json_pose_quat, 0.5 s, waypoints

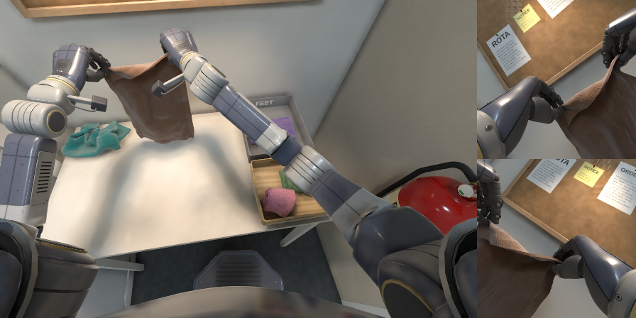R 658 201 1188, 66 41 -63, 53 33 78, 0, tips 16 43 125, 21 57 126, 4 52 127, -13 47 121, -27 49 110. L 597 369 1190, 78 -2 -62, -62 1 -78, 1, tips 14 -36 125, 22 -53 126, 4 -52 127, -13 -47 122, -27 -48 109. Base. Head 0 58. Camera 103 3 1507, 53 0 -85, 0 -100 0
{"right": {"position": [0.658, 0.201, 1.188], "rotation": [0.208, 0.438, 0.788, 0.378], "gripper": 0.000, "thumb": [0.016, 0.043, 0.125], "index": [0.021, 0.057, 0.126], "middle": [0.004, 0.052, 0.127], "ring": [-0.013, 0.047, 0.121], "little": [-0.027, 0.049, 0.110]}, "left": {"position": [0.597, 0.369, 1.190], "rotation": [0.303, -0.630, 0.644, -0.311], "gripper": 0.001, "thumb": [0.014, -0.036, 0.125], "index": [0.022, -0.053, 0.126], "middle": [0.004, -0.052, 0.127], "ring": [-0.013, -0.047, 0.122], "little": [-0.027, -0.048, 0.109]}, "base": [0.000, 0.000, 0.000], "head": [-0.001, 1.012]}

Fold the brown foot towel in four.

{"right": {"position": [0.680, 0.207, 1.189], "rotation": [0.215, 0.434, 0.783, 0.390], "thumb": [0.017, 0.062, 0.117], "index": [0.020, 0.045, 0.121], "middle": [0.004, 0.043, 0.123]}, "left": {"position": [0.617, 0.375, 1.191], "rotation": [0.312, -0.629, 0.637, -0.318], "gripper": 0.000, "thumb": [0.016, -0.058, 0.117], "index": [0.020, -0.041, 0.121], "middle": [0.005, -0.043, 0.123], "ring": [-0.013, -0.048, 0.122]}}
